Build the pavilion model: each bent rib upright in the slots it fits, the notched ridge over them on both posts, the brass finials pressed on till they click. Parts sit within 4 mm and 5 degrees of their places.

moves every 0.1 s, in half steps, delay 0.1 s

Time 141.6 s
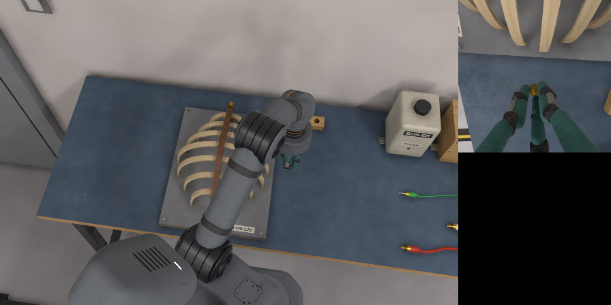C562 R544819405504600496440506580017e515711368

R412468443496492501500
R412466443499490501500
R411466444500490503500
R409468446498490504500
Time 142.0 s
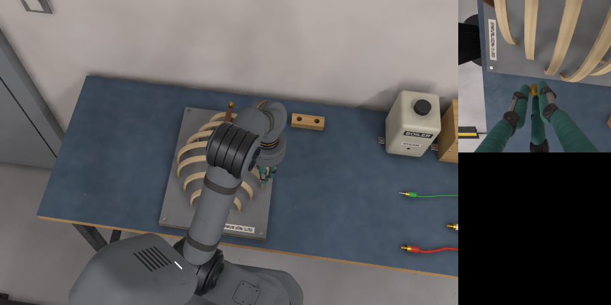C562 R526812392505600496435506576017e501701355

R409470448498490504500
R409470451498488504500
R408474453501486504500
R410488455501486504500
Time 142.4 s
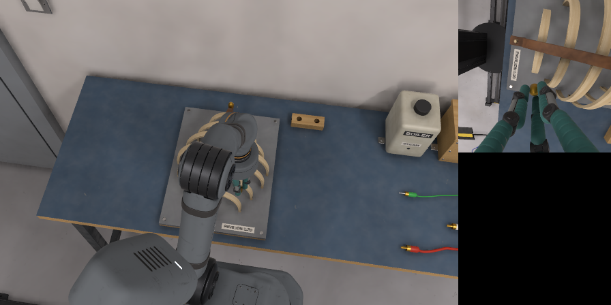C562 R506805381503600497429504570017e489694340

R422506461501488504500
R450520476501492504500e485506481
R478528491e494510500
R493520498500498503500e501508507
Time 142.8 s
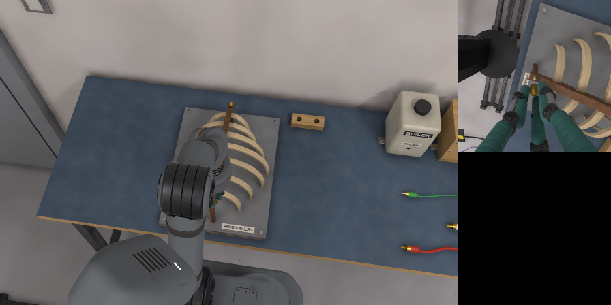C562 R491805374501600499424502564017e482692331

hold
hold
hold
R501504501
